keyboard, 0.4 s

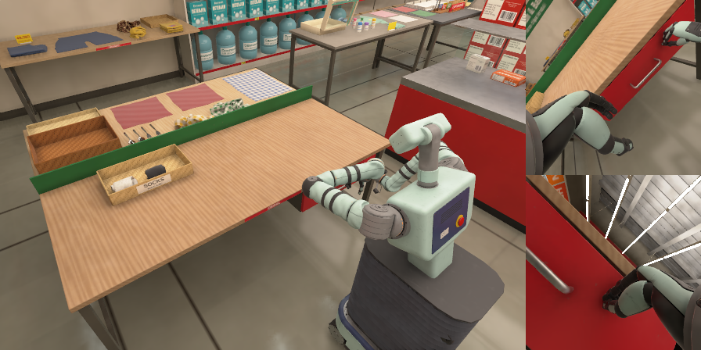R 555 1146 1414, -57 54 62, -37 -84 40, 0, tips 12 33 104, 18 41 105, 4 40 104. L 440 1018 1116, 6 100 -8, 58 -10 -81, 48, tips 13 -9 104, 17 -70 105, 4 -69 106. Base. Camera 1814, 0 64 77, 100 0 0

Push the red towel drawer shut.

R> a3 w3 L> x1
